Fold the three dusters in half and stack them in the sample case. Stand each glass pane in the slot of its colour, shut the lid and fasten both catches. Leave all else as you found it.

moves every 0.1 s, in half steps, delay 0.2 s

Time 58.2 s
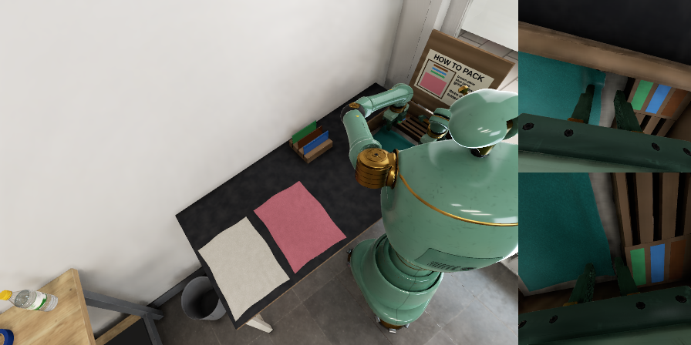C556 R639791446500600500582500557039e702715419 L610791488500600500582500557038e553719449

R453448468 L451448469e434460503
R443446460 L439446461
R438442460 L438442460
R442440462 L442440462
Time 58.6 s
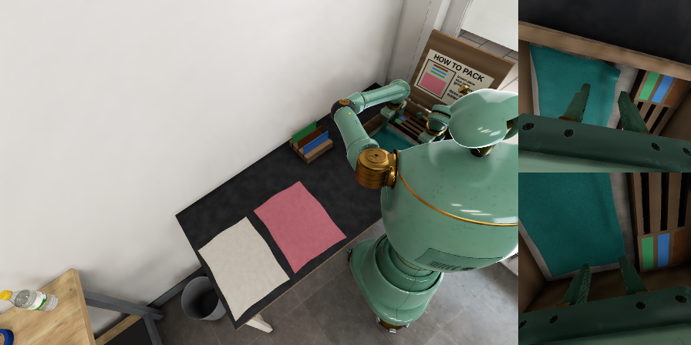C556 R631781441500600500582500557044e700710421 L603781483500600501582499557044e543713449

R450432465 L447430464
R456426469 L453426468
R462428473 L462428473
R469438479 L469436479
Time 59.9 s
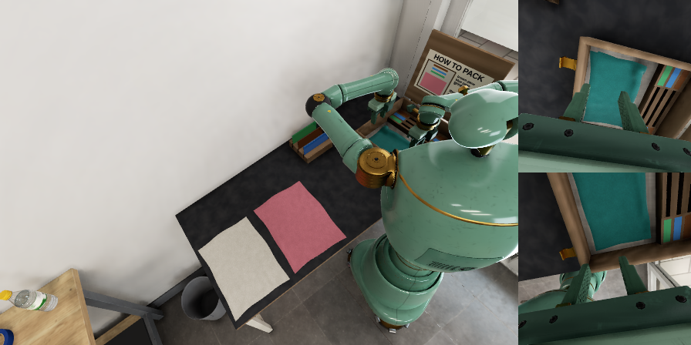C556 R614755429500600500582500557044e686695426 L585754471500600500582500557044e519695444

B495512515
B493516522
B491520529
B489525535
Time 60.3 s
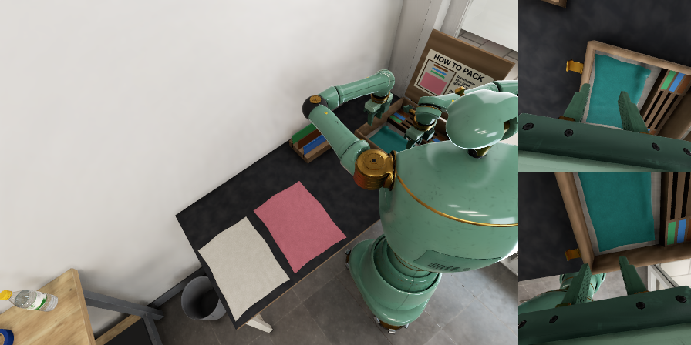C556 R609755429500600500581500559044e681695427 L580755470500600500581500559044e514695441

B487529540
B485533546
B484536551
B482539555
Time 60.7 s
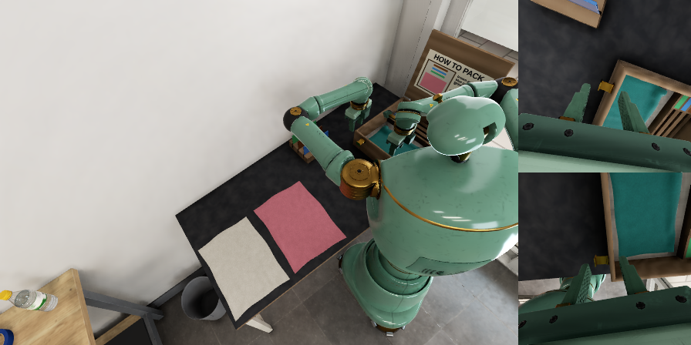C556 R590755426500600500575500567044e662695431 L557755464500600500575500566044e494695428

B480542559
B480544561
B479545563
B478547566
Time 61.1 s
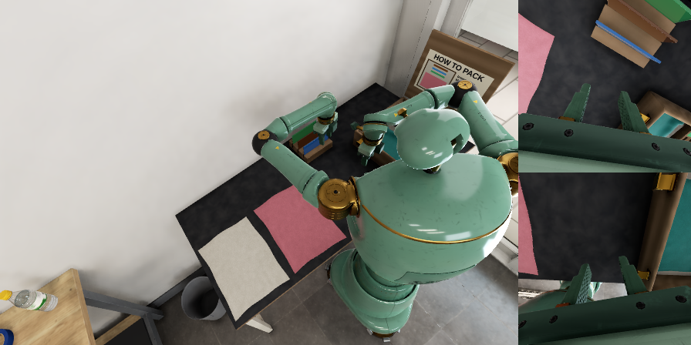C556 R560755417500600500563500578044e630695434 L521755449500600500563500578044e465695404

B478547566
B477548567
B477547566
B478546565
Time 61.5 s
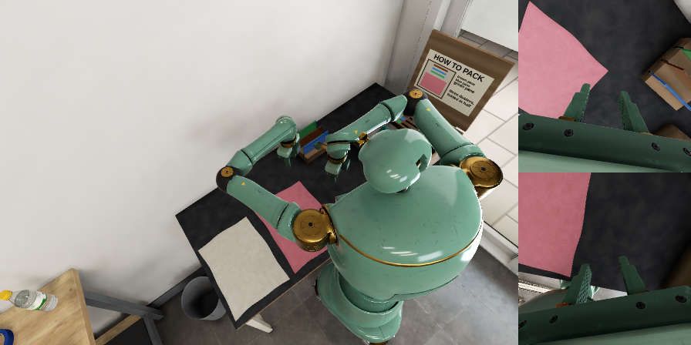C556 R526755401500600500547500588044e592695431 L482755425500600500547500588044e436695370

B479545564
B480543561
B481541558
B482538553
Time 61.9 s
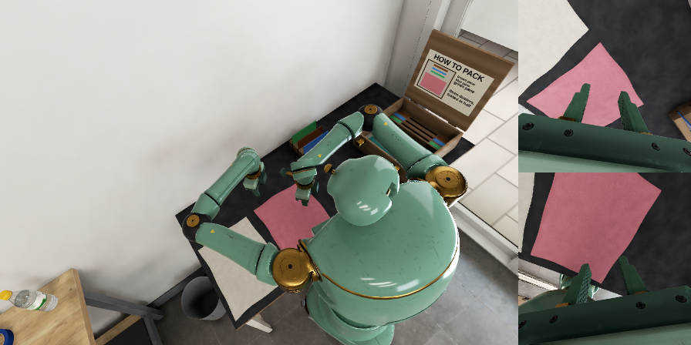C556 R496755378500600500529500596044e556695420 L448755393501600500530500596044e413695330

B483536549
B485532544
B488528539
B490524534
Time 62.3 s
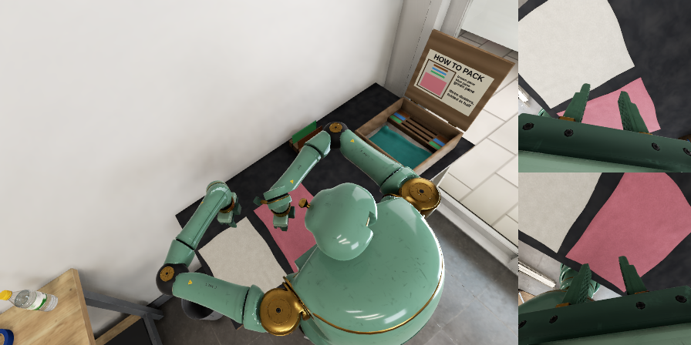C556 R475755354500600500514500599044e527695405 L425755361500600500514500599044e401696294

B491520528
B493515521
B496511515
B498506508
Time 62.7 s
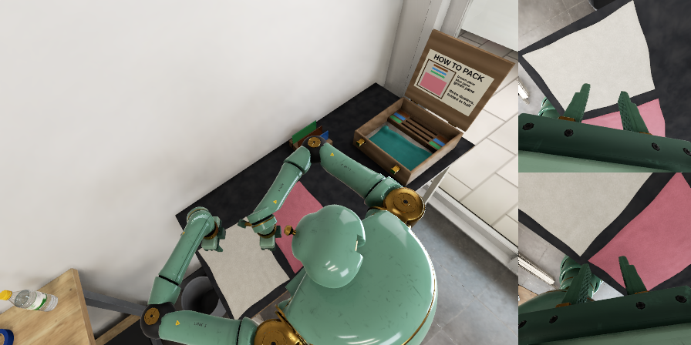C556 R464755338500600500503500600044e510695394 L413755340500600500504500600044e396696270

hold
hold
hold
hold
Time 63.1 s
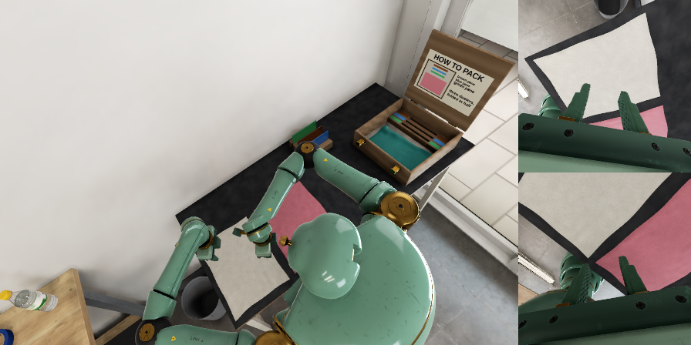C556 R461755333500600500500500600044e505695390 L410755334500600500501500600044e395696264

hold
R497502503500496500500 L498502496500496500500
R493506510500492500500 L498506495500492500500
R485512515500484500500 L492512488500484500500
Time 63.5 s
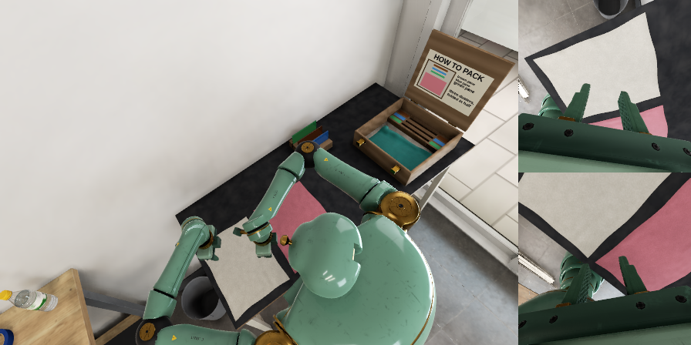C556 R461755333500600500501500600044e505695390 L411755334500600500501500600044e395695264

R477516523500476500500 L487516482500476500500
R472520530500468500500 L485520476500468500500
R469524533500466500500 L485524476500466500500
R467524534500464500500 L482526475498464501500
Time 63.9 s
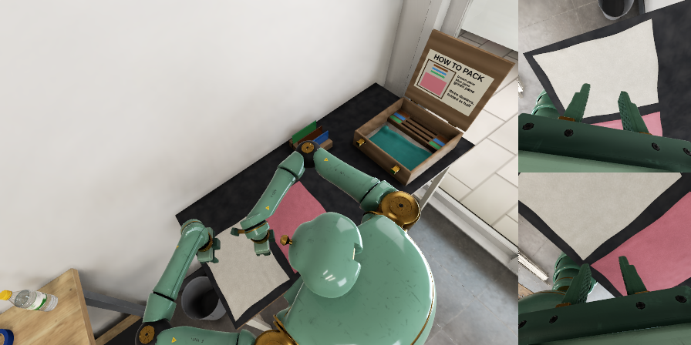C556 R458757337500600500489500599044e505695391 L409757331500600500490500599044e394696261

R467526534502464499500 L482526475498464501500
R469530533501466502500 L482530475500466500500
R472538530501470502500 L485538476500470500500
R479552522500476500500 L490552483500476500500
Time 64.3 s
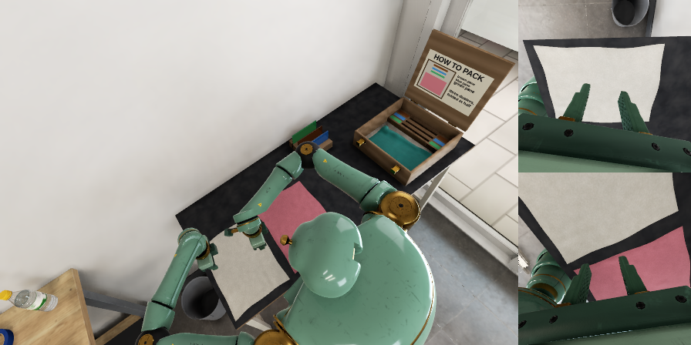C556 R451763344501600500464500593044e505696390 L405762326500600500464500593044e394698256

R484570514500484500500 L493568490501484502500
R492584508501492502500 L498584495501492502500
R499590503 L501590497
R502582499 L504582498
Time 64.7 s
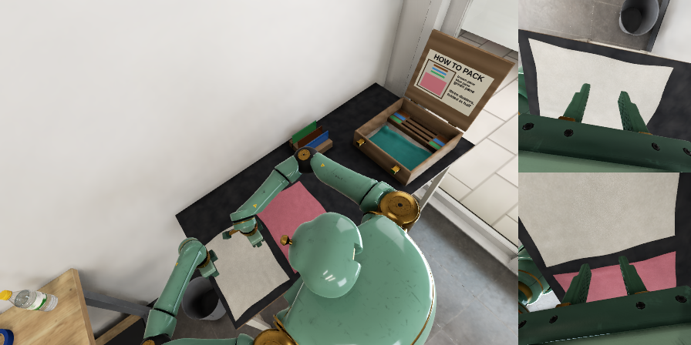C556 R446774349501600500448501585044e503701389 L403774323500600500448500585044e394703253

R502566499 L502566499
R502544499 L502546499
R500526500 L502526499
L502510499
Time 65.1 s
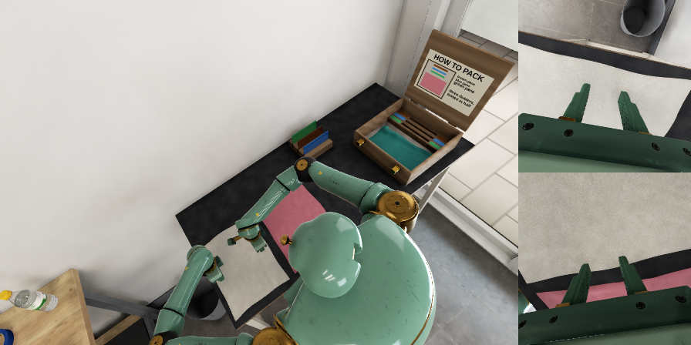C556 R445791349500600500447500585044e503712386 L403791322500600500447500585044e395712255

hold
hold
hold
hold
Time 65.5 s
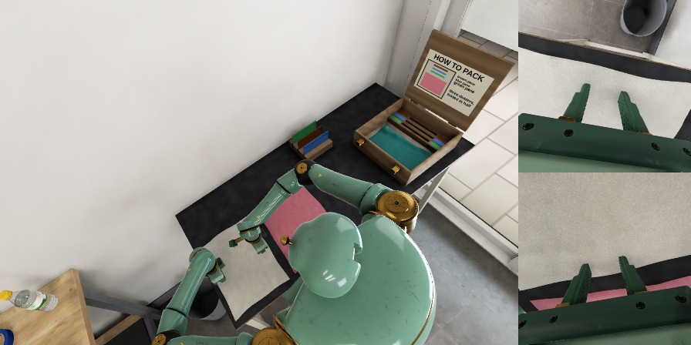C556 R445795349500600500447500585044e503714385 L403795322500600500447500585044e396714256

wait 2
R500502496 L499502498
R500512489500498500500 L497510497500498500500
R500518489 L494518496
R500520496 L497520497
R500516500 L502518499
R500512500 L503512501
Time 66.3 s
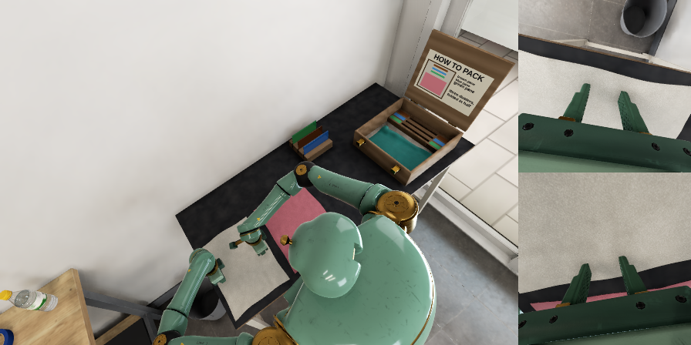C556 R445797348500600500446500584044e502716384 L402797322500600500446500584044e396715255

R500508500 L500508500
R502508499 L500508500
R502508499 L502508499
R502508499 L502510499
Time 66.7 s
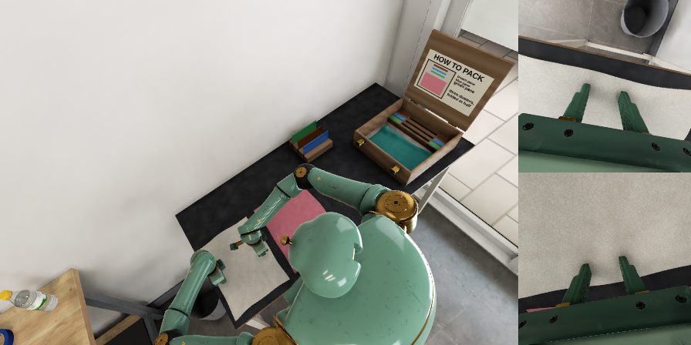C556 R445800348500600500446500584044e502718383 L402800322500600500446500584044e396717256

R502510499 L502510499499500498500
hold
hold
hold
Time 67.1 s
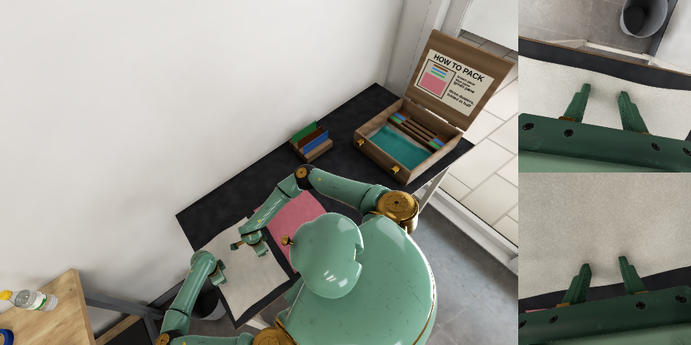C556 R445800348500600500446500584043e502718383 L402800322499600500446499584044e396717256

R502508499 L502508499
R502508499500500500500
L502506499
R502506499
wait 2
R502506499500500500490 L502506499499500498490
R502508499500500500490 L502508499499500498490
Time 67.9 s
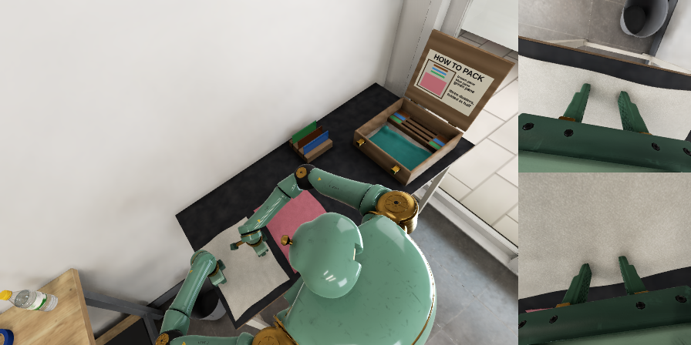C556 R445800348500600499446501584043e502718383 L402800322499600500446499584044e396717256

R500508500502500499490 L502508499499500498490
R501506502502500499490 L504508498499500498490
R499506503500500500490 L503508497499500498490
R499508503500500500490 L503508497499500498490
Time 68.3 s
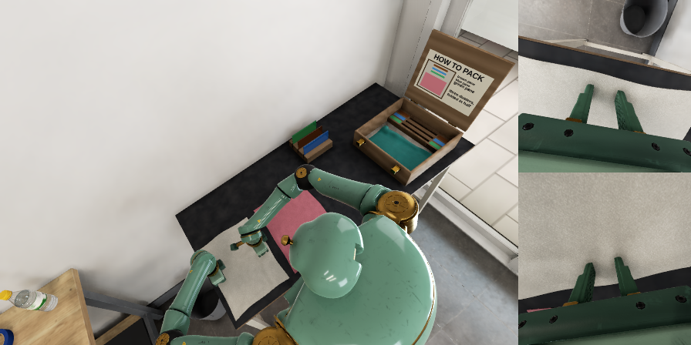C556 R445800347500600499446501584027e502718383 L402800322500600501446499584026e396717256

R501508502500500500490 L503508497499500498490
R501506502502500499491 L502508499499500498491
R501506502502500499493 L502508499497500499492
R501508502 L501508497498500501494
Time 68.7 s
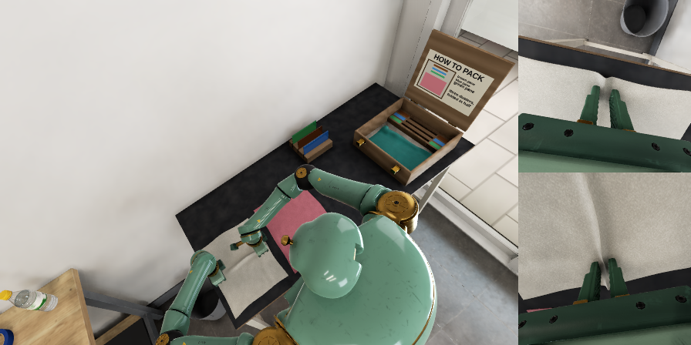C556 R445800347500600499446501584009e502718383 L402800322500600501446499584011e396717256

L501508497500500500495
hold
hold
hold
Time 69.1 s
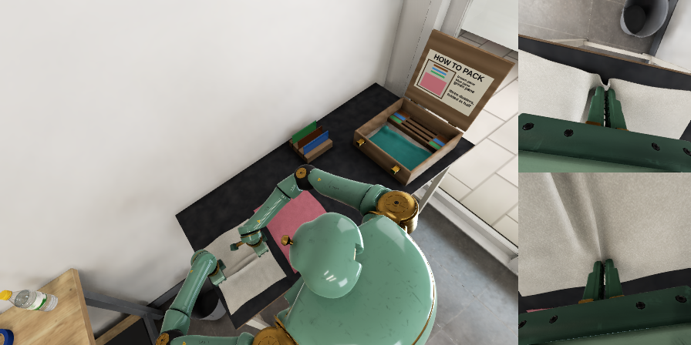C556 R445800347500600500446501584005e502718383 L402800322500600501446499584004e396717256

hold
hold
hold
R501506502
hold
R501508502
hold
hold
hold
L499510498
hold
L499508498
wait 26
R502496504 L499498498
R500482504 L498484496
R499454503500500500495 L499456498
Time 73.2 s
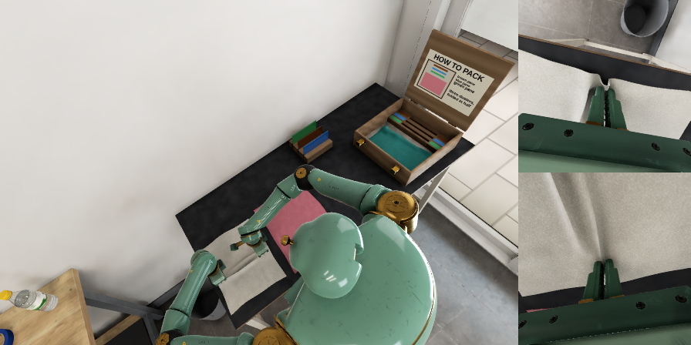C556 R445800347500600500446501584005e502718383 L402800322500600500446500584003e396717256

R500430500 L499430498
R501410502 L500410500
R500402504 L500400500
R498396505 L498394501497502499500
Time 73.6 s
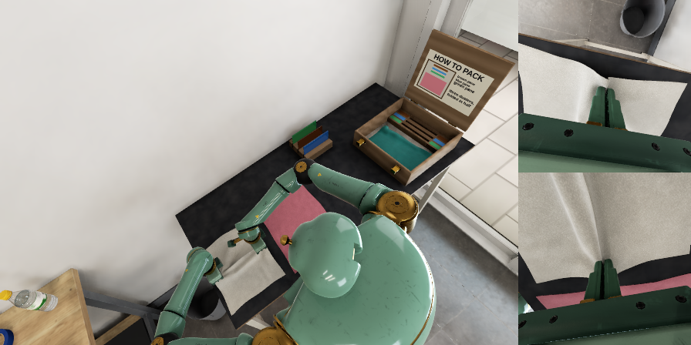C556 R445789348500600500446500584003e502712385 L402789322500600501446499584002e395713254

R499394503 L498394501
R499396503 L498396501
R503398501500502500500 L500396500498502501500
R508400494500508500500 L502398504498508501500
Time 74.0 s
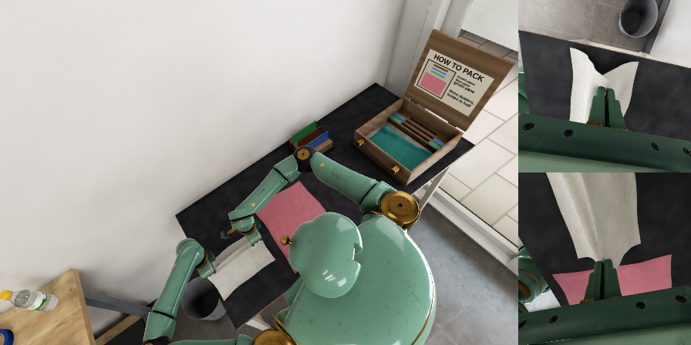C556 R444767349500600500446500584003e503698388 L401767322500600500447500584002e394703252

R516404486500514500500 L507402510499514498500
R526412480499524498500 L511410515499524498500
R534420472499530498500 L513418518498530501500
R537432466499534498500 L516430521498534501500
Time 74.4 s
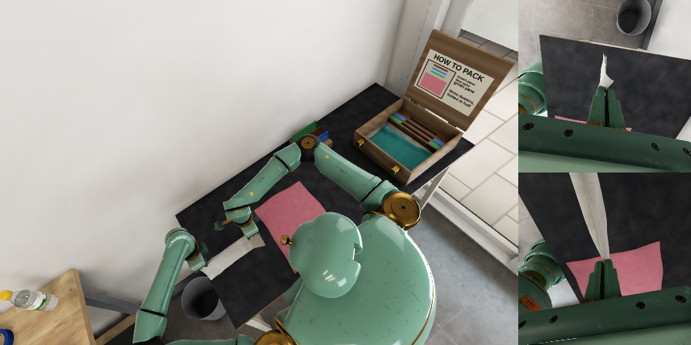C556 R446749348499600500451500587003e505685389 L402749323500600500451500587002e394692252

R537446464502534499500e509478500 L519446524500536500500
R537464464500536500500 L521464523500536500500
R534480463500536500500 L523478523499534498500
R530490465499532498500 L522490521499532498500
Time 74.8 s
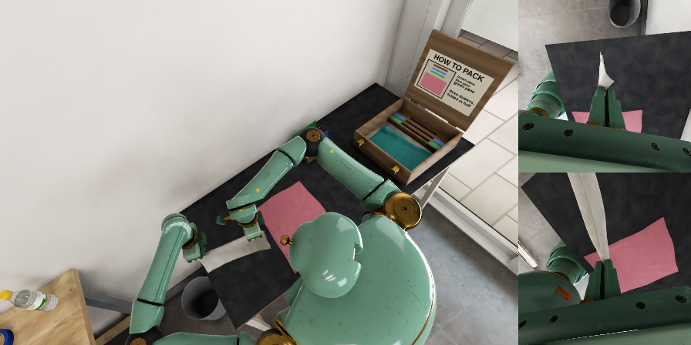C556 R454733340500600500475500597003e508677389 L406733328500600500477500597002e395685257

R526496469499526498500 L520496520500528500500
R519500478500520500500 L515500513500520500500
R511500486500512500500 L510500507500512500500
L505500502
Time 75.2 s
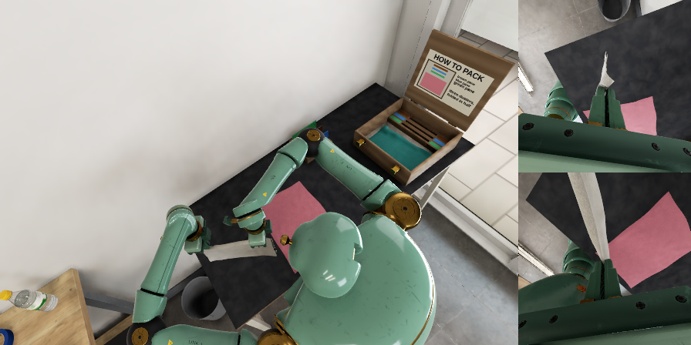C556 R460731334500600500497500600003e508677389 L410731332500600499499501600002e396684263

R503500497499502498500
hold
hold
hold
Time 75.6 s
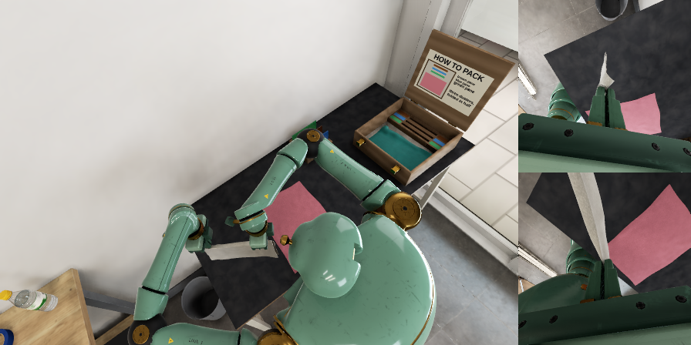C556 R461731332501600500502500600003e507677389 L411731333500600499502501600002e396685264

R500498500 B501499498
L500498500 B503494491
B505486481
B508479471
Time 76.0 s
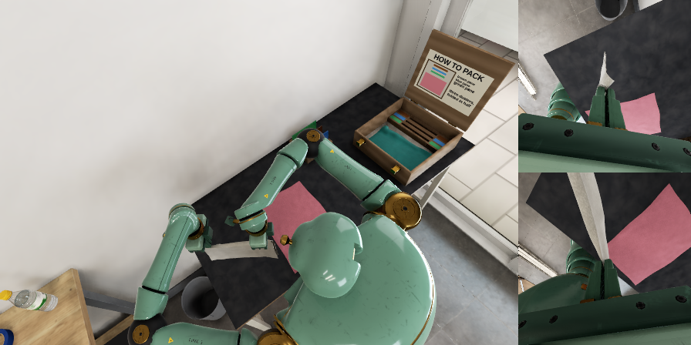C556 R462731333501600500502500600003e507678389 L411731334501600499502501600002e396685264

B510472462
B513465452
B515459444
B516454436
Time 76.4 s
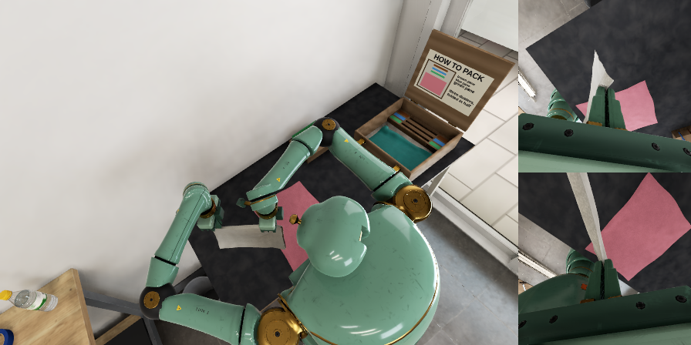C556 R471731348501600500511500599003e520677398 L421731354501600499512501599002e399685283

B517450430
R504498498501500502500 B519445424
B520442421
B520440418
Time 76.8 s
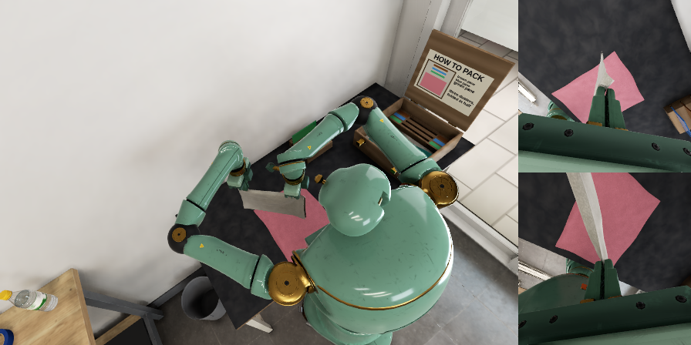C556 R496731376501600500530500595003e551677415 L447731391500600499531501595002e411685324

B520439417
B520439418
B520441420
B519444422
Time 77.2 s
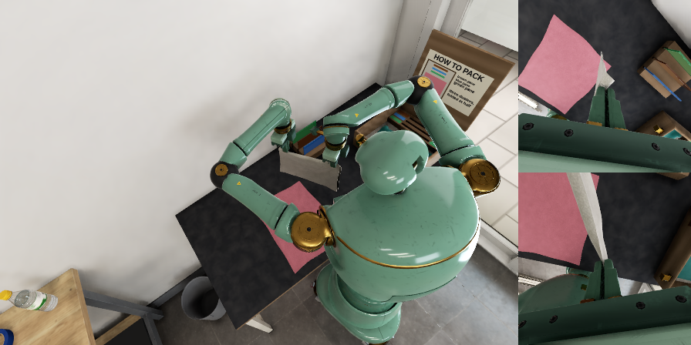C556 R533731404500600500552500585003e596677428 L490731430500600499553501585002e438685372

L498498496502500499500 B518446425
B517450431
B516454438
B515460445
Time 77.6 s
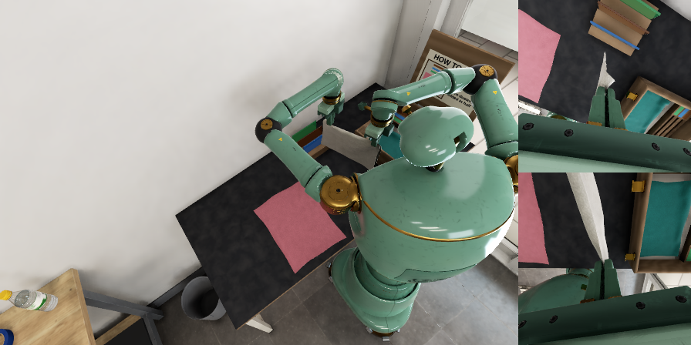C556 R569731420500600500568500573003e640677430 L531731454500600499568501573002e474685412

B513466453
L497500499 B510473463
B507480473
B505487482
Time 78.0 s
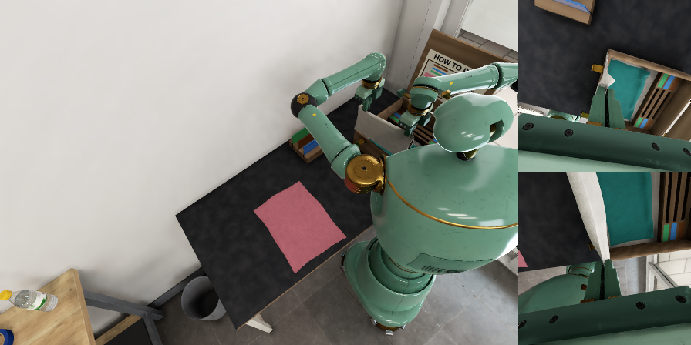C556 R603731428499600500580501560003e672677426 L572731468500600499580501560002e505685435

hold
hold
hold
hold
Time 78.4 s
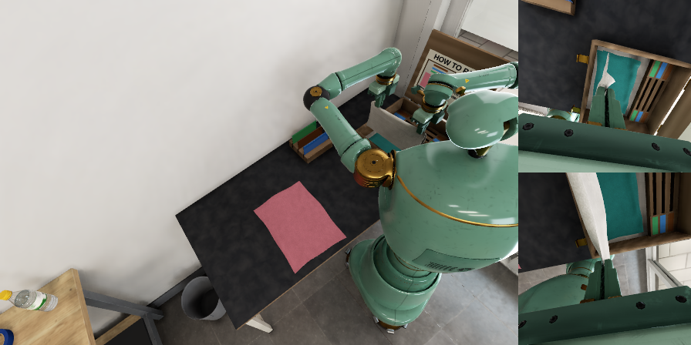C556 R611731428499600500583500556003e683677423 L583731470500600499583501556002e517685442

hold
R502500499
hold
hold
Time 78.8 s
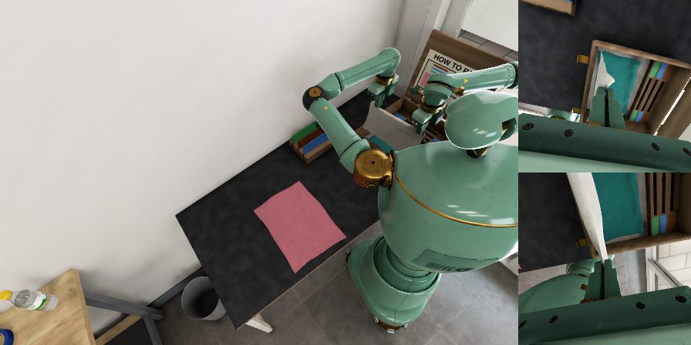C556 R611731428500600500583500556003e683677423 L582731470500600499583500556002e517685442

hold
hold
hold
hold
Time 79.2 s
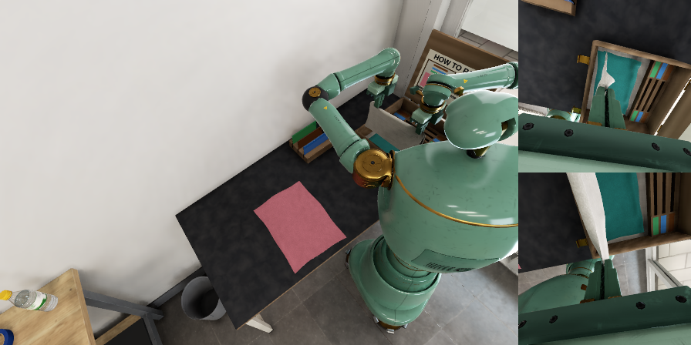C556 R611731428500600500583500556003e683677423 L582731470500600499583500556002e516685442

R498508496 L498508496
R496520495 L495520494
R491540491 L491538491
R486556489 L488554488
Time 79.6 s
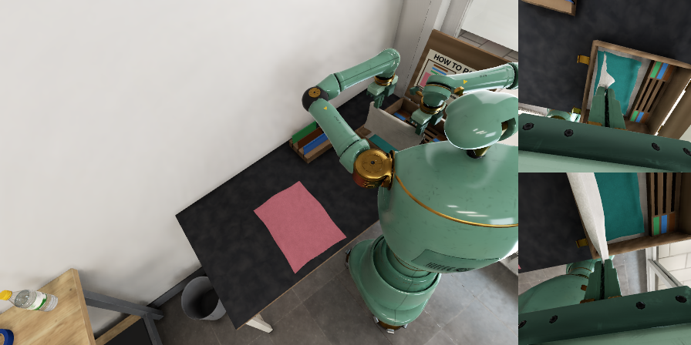C556 R610732428500600500583500556003e683678423 L582733469500600500583500556002e516685442

R485570485 L485568485
R485576485 L486576484
R493578490 L496578491502498499500
R506574499 L507574501
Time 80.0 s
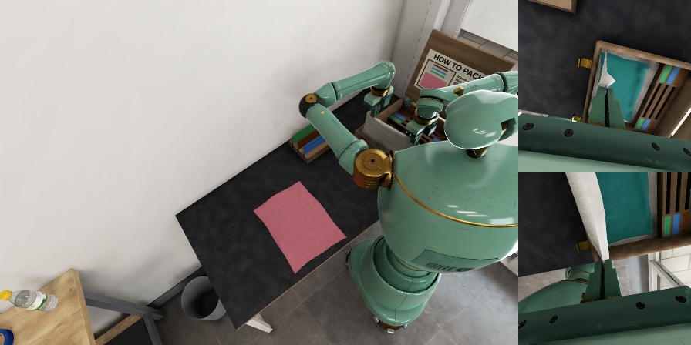C556 R608745426500600500583500556003e680685425 L579745467500600499583501556002e513692441

R525570513 L525568513
R541566523 L540566522
R551560530 L551560530
R554558533500498500500 L554560533
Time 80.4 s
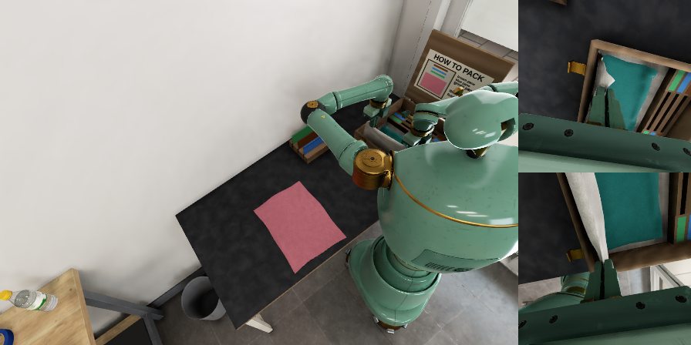C556 R610761427500600500583500556003e681694426 L582761468500600500582500557002e514702442

R555558535 L555558535
R555558535 L557558536
R556558537 L557556536
R556560537 L557558536
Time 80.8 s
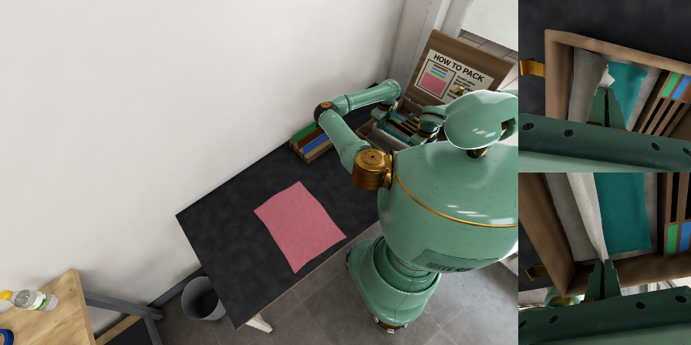C556 R620772433500600500582500557003e690701424 L591772475499600500582501557002e526710446

R553558536 L555556535
R551554532 L552554534
R543544527 L545544528
R533532520 L533532520
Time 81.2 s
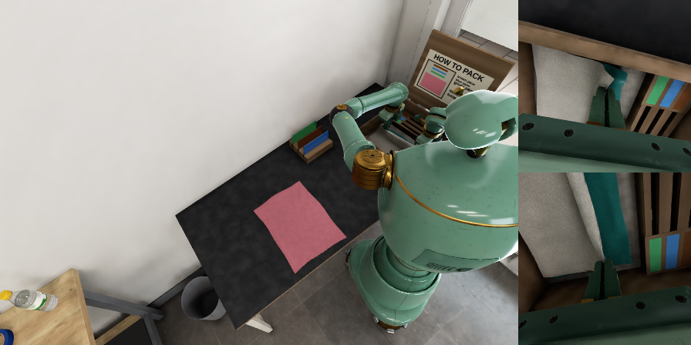C556 R633787442500600499582500557003e697707421 L604786484499600499582501557002e542718448

R518520512 L521518513
R509508505500500500524 L510508507502500499524
R503502501
L503498501
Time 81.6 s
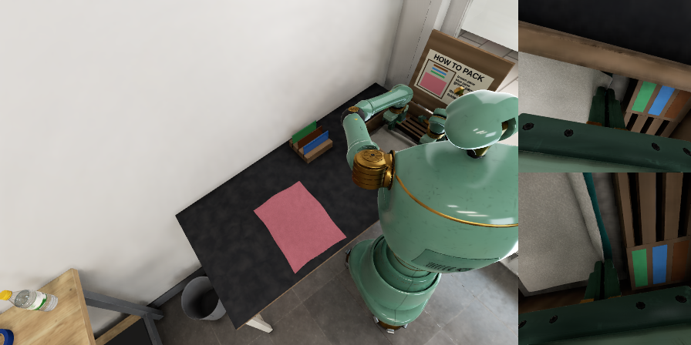C556 R639793446500600500582500557003e700711419 L610793488499600500582501557002e553723447

hold
hold
hold
hold
